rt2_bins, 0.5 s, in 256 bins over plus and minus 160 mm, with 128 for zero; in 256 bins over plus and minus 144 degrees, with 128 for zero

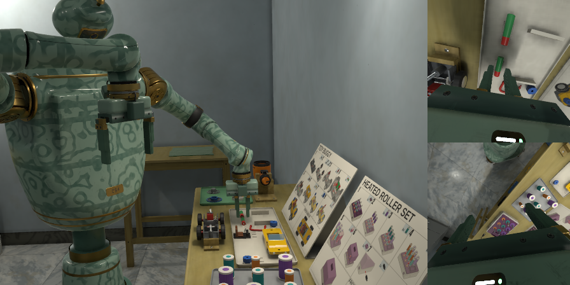R 387 -139 386, 0 0 -100, 0 100 0, 110. L 248 475 40, 2 0 -100, 78 63 1, 24. Base. Camera 1130 -748 569, -62 76 -17, 78 63 -4

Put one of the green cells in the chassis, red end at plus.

0 128 128 128 128 128 128 0 128 128 115 128 128 128 200 128 128 128
